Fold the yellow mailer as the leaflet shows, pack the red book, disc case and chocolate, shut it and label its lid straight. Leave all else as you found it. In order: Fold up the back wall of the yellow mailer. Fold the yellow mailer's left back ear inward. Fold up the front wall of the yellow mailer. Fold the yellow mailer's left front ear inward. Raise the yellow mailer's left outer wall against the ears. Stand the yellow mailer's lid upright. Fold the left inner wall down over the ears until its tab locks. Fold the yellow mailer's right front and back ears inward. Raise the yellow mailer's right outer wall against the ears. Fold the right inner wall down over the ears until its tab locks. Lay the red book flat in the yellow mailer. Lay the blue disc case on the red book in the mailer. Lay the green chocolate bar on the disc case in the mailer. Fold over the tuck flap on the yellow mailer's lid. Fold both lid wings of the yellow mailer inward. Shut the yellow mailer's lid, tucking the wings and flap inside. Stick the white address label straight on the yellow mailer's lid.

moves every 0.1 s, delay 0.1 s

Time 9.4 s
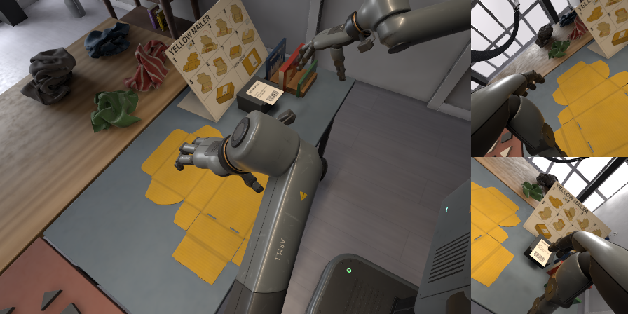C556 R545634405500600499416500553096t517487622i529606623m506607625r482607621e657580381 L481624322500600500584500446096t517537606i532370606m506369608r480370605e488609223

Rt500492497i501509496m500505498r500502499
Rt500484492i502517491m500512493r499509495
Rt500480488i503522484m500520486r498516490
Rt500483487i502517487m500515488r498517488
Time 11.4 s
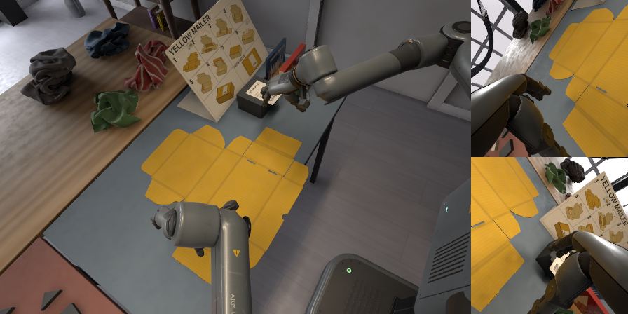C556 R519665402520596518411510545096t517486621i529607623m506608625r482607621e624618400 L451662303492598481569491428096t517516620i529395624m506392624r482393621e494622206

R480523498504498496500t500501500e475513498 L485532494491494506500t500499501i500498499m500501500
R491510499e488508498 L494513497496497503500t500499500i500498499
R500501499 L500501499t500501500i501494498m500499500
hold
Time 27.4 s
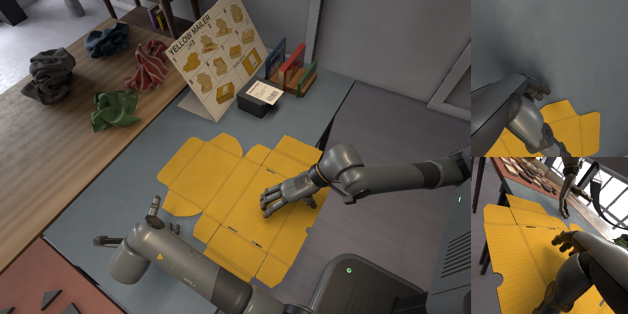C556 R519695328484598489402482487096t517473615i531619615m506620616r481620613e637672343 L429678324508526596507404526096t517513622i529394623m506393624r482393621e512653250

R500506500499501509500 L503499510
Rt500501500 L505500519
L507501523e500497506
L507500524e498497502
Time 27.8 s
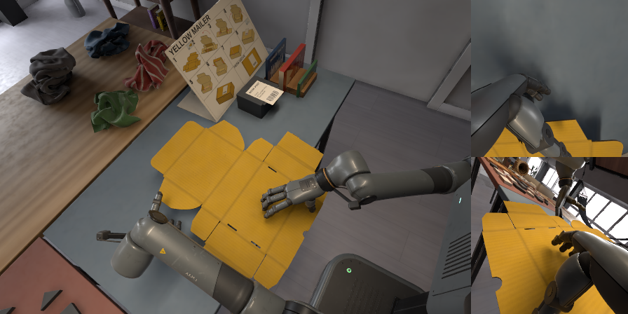C556 R519697328471595488405470488096t517473615i531619615m506620616r481620613e643671340 L431678328508526596507404526096t517513622i529394623m506393624r482393621e513652252

L507499523e498496504
R500500500500500499500 L507500521e498496505
R500501500501500494500 L504500513
R499501501502499488500t499498499
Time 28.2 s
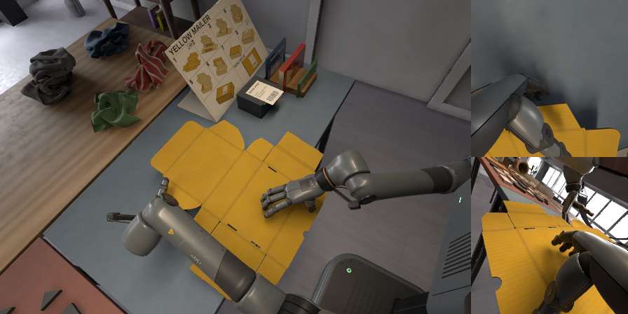C556 R519697328472595488405470488096t517475616i531619615m506620616r481620613e643671340 L434678338508526596507404526096t517513622i529394623m506393624r482393621e512651254

R499501501502499485500
R500500501502499485500
R500500500502499486500t499498499 L500498500
R499501500501499487500m500499501 L500495500e497499495
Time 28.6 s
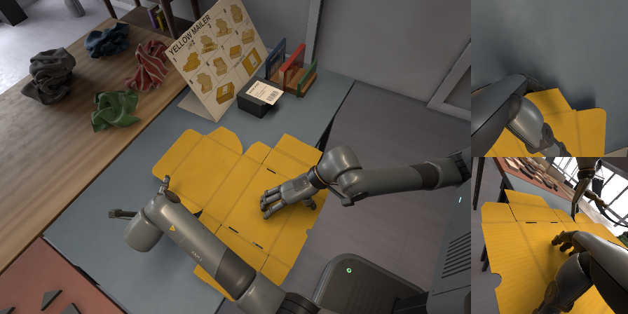C556 R519697329491599491401490486096t517474616i531619615m506621616r481620613e634672344 L434678339508526596507404526096t517513622i529394623m506393624r482393621e512651254

R499501500501499488500t500499500m500498502 L500494500e496499495
R499502500501499488500 L499495500r500501501
R500504500501499491500t500501500m500497502 L499497500
R501507500500499494500m500497503 Lr500502501
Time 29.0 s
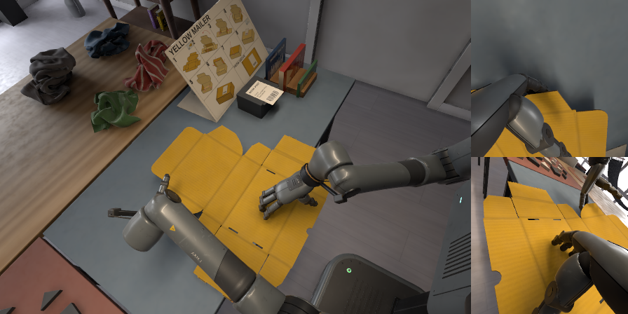C556 R519695329506600494401505485096t516474616i531619615m506622615r481620613e625672347 L434676339508526596507404526096t517513622i529394623m506393624r482392620e511650253

Rm500496503
Rt500499500 Lr500503501
Rm500495504 L500499500501501500500r500503501
R502509498499501497500 L504493497504505504500r500503501
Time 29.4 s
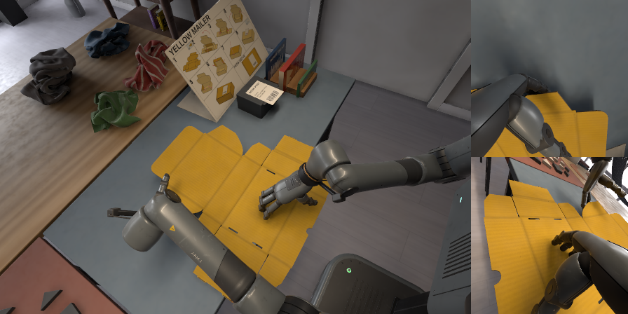C556 R519695329507600494401506485096t516473615i531619615m506622615r481620613e624672347 L434676339508526596507404525096t517513622i529394623m506393624r482392621e511650253

R502511497499503498500t501500500m500494504 L509486493507509509500r500504501
R503512497499503498500 L512483490508511511500
R503511497499503498500 L513483490509511511500
R502511497499504497500 L515482490509512511500
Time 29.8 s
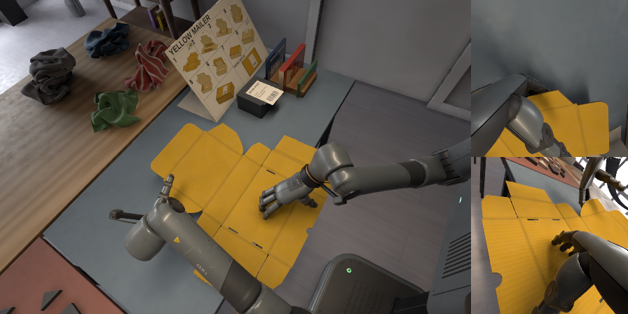C556 R519695328503600493401503489096t517473616i531619615m506622616r481620613e626672345 L438670336516518597521403515096t517513622i529394623m506393624r482393621e514655248

R502511497499504496500m500493504 L517481490508512510500
R502510497499504495500m500493504 L519479489507512510500
R502510497499504495500m500492504 L520479488507513511500
R502509497499504495500 L522481486507513511500
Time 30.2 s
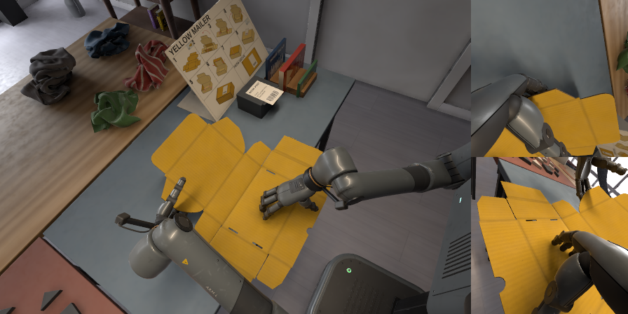C556 R519696327501600493400500495096t517473615i531619615m506622616r481620613e628673343 L446661332531510595539408497096t517513622i529394623m506393624r482393621e518660241

R502509497500504495500m500491504 L525483484506512511500
R502509497499504495500 L528484483506511512500
R503509497499504495500m500490504 L529487482506511513500
R503509498499504495500 L529491481506511513500
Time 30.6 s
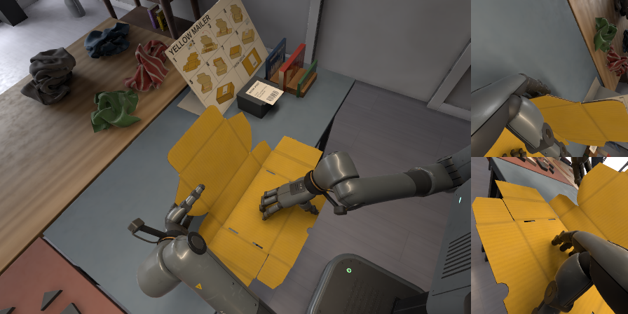C556 R519696326500600493400500501096t517473615i531619615m506622616r481620613e628673340 L458653324545509589554418481096t517513622i529394623m506393624r482393621e524664234

Rm500489504 L530495481507511512500
L530499480507511512500
Rm500489504 L531502479507511513500
L533506478507508514500r500504502
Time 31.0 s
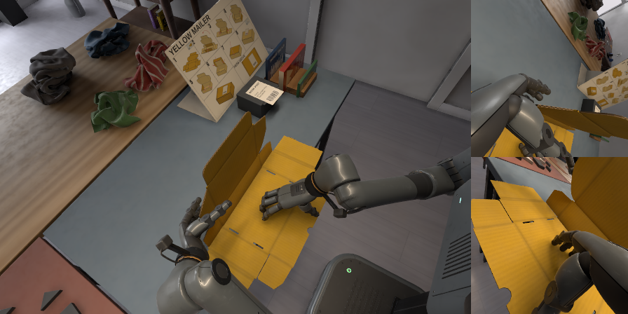C556 R519696325500600493400500504096t517473615i531619615m506622616r481620613e628674339 L472651315557511582566434464096t517513622i529394623m506393624r482392621e534669225

Rm500488504 L530508482505506514500
L509502498497507509500
R502509501499501494500 L485496516489508503500r500504501
R500508501499500492500m500489504 L467497525487506496500
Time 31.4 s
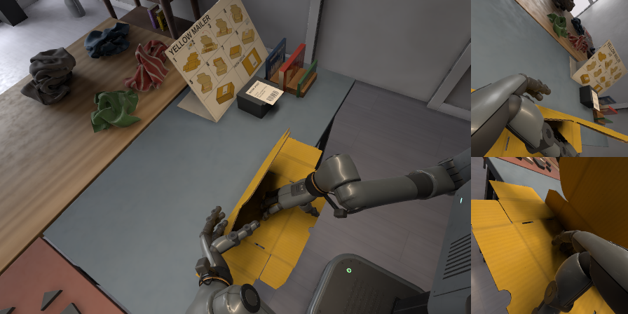C556 R520696325500600493400500504096t517473615i531619615m506621616r481620613e628674339 L483653309562520576573450453096t517513622i529394623m506393624r482394622e543671218

R500506502498500489500 L460501525488502490500
R501504502498500487500 L458505523491498485500r500501500
R501504502499500485500 L458509520494496483500
R500503502498500483500m500491504e471496511 L457519518494495483500r500500499
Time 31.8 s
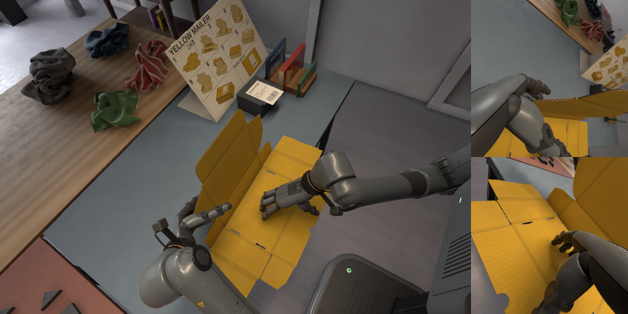C556 R519694325508599492400508504096t517473615i531619615m506619616r481620613e623674340 L468653319569523568563434459096t517513622i529394623m506393624r482396622e521662228

R499502502498500482500e468493519 L459530514494494485500r500499499
R499502502498500481500e468491521 L469539500495495489500r500498499
R500503503498500482500m500492504e469490518 L484542484497497494500r500498500
R500503503498500481500 L501538475r500498500
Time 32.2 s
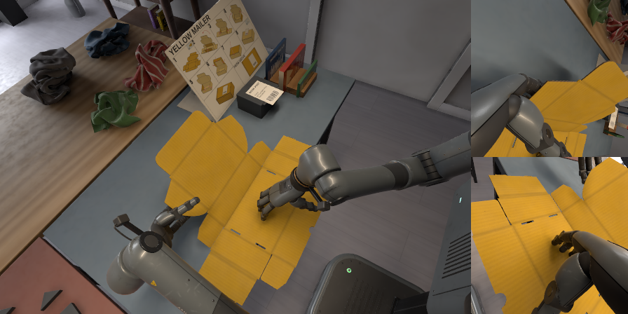C556 R518691325526596492403526502096t517473615i531619615m506618616r481620613e610671347 L451664323569513571548419468096t517513622i529394623m506393624r482395621e510653237

R500503502498500481500m500493505e470490509 L514530475
R502505502499500486500 L512517485
Rm500494505 L504506496
hold
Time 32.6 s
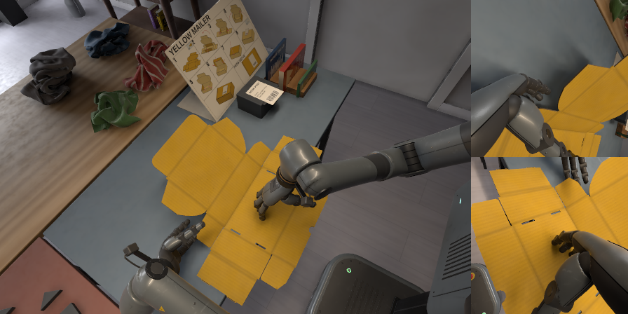C556 R517688325541591492409542501096t517473615i531619615m506618617r481620613e600667351 L454676313568512572547418469096t517513622i529394623m506393624r482393621e516658231

hold
Rm500495503 L512492493501500504500
L525484485503500509500
L530481486505501512500
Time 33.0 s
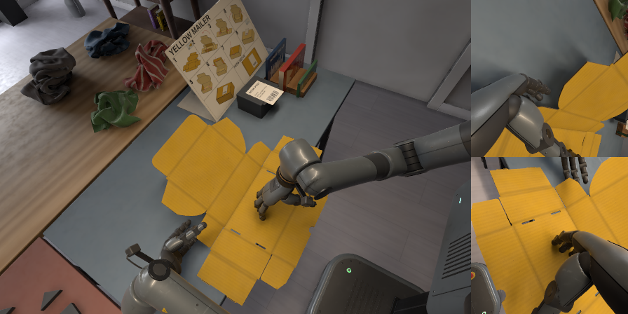C556 R517688326541591492409541501096t517473615i531619615m506618618r481620613e600667351 L456675312568513572549419469096t517513622i529394623m506393624r482393621e518660229

Rm500496503 L530481492505504514500
L530484498505505515500m500502501
Rm500496502 L531487503504505515500
Rm500497502 L531491508504505515500m500503501
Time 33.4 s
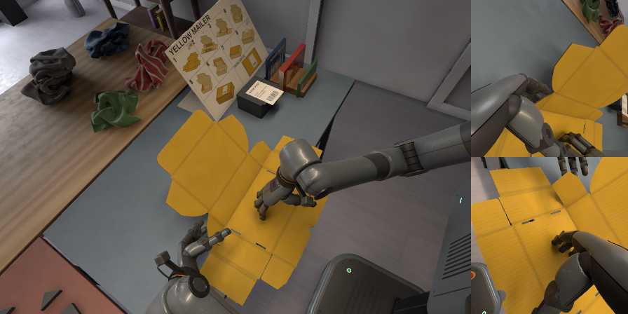C556 R517688325541591492409542501096t517473615i531619615m506619617r481620613e600667351 L470668308566523571564433462096t517513622i529394623m506391624r482393621e530666220

L530494512504505515500m500504501
L529497516503504515500
Rm500498502 L526500517503504514500
L515501511502503508500m500502500
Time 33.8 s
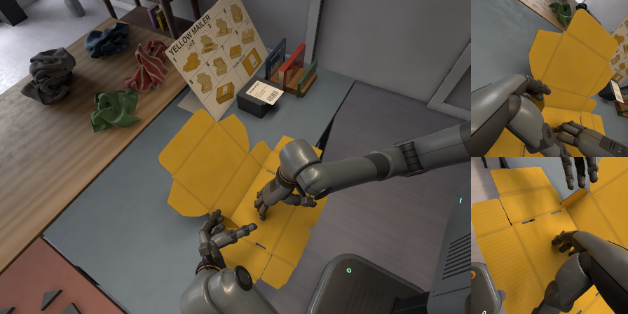C556 R517688325542591492409542501096t517473615i531619615m506619617r481620613e600667351 L483665312563536568576453455096t517513622i529394623m506393625r482393621e540670217

L504501505
L499501502500500500500
Lm500499500
Rm500498503 Lm500498499
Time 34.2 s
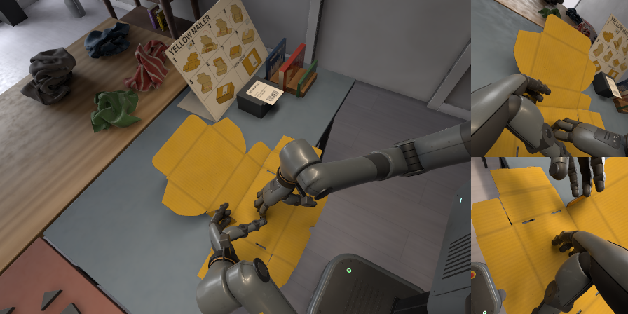C556 R517688325542591492409542501096t517473615i531619615m506619616r481620613e600667351 L487665315562540568578459453096t517513622i529394623m506395625r482393621e542670216

hold
Rm500499503 Lm500499500
hold
Rm500499502 L499501502
Lm500499500
hold
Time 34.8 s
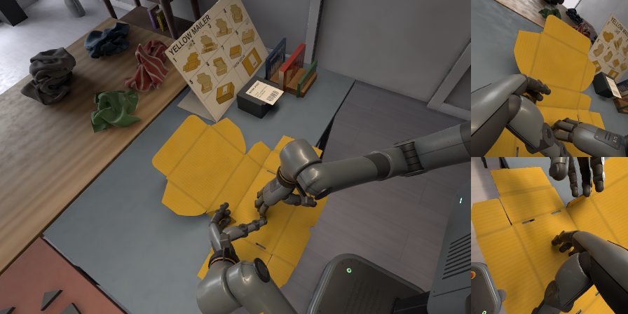C556 R517688325541591492409542501096t517473615i531619615m506619617r481620613e600667351 L487665315562540568578459453096t517513622i529394623m506394625r482393621e542670216

hold
L488502483504498505500t500508496i501493496m500492495r499493496
L477503466508496510500t500511494i501489494m500486492r499492495e519501485
L476504460510495512500t500509495m500488493r499491494
